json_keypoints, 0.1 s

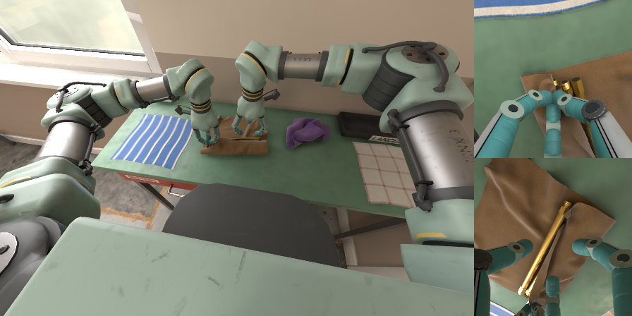R 515 41 822, 10 1 -99, -99 -11 -10, 53, tips 0 -35 146, 30 17 147, -30 17 146. L 465 186 785, 0 0 -100, 94 35 0, 1, tips 0 7 148, 7 -5 148, -8 -4 148. Base. Head 10 56. Camera 96 13 1248, 55 10 -83, 17 -99 0
{"right": {"points": [503.0, 40.0, 941.7, 551.4, 45.2, 826.1, 479.1, 36.9, 818.6], "thumb": [0.0, -34.7, 146.2], "index": [29.9, 17.1, 146.9], "middle": [-30.1, 17.1, 146.3]}, "left": {"points": [465.3, 186.3, 905.0, 474.7, 190.0, 785.0, 455.5, 182.8, 785.0], "thumb": [0.0, 7.0, 148.4], "index": [6.8, -5.1, 148.2], "middle": [-8.3, -4.3, 148.0]}, "base": [0.0, 0.0, 0.000], "head": [0.173, 0.976]}

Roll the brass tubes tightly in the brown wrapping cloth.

{"right": {"points": [503.0, 40.1, 941.8, 551.4, 45.3, 826.1, 479.1, 36.9, 818.7], "thumb": [0.0, -34.5, 146.2], "index": [29.8, 17.0, 147.0], "middle": [-30.0, 16.9, 146.4]}, "left": {"points": [466.5, 186.3, 905.6, 498.6, 198.1, 785.5, 433.8, 174.4, 785.7], "thumb": [0.0, -26.5, 123.5], "index": [-32.6, 18.6, 109.6], "middle": [29.4, 16.9, 110.7]}}
